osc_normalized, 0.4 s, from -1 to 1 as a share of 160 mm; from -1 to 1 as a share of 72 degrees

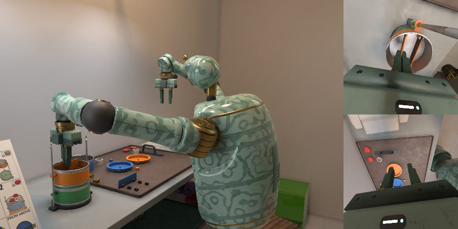R 464 -354 308, -1 0 -100, -100 -1 1, 36. L 573 306 139, 0 0 -100, -99 16 0, 2. Base. Camera -138 1113 462, 36 -92 -14, -93 -36 1

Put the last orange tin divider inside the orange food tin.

[0.000, 0.000, 0.000, 0.000, 0.000, 0.000, 0.35, 0.000, 0.005, -0.057, 0.000, 0.000, 0.000, 1.00, 0.000, 0.000, 0.000]
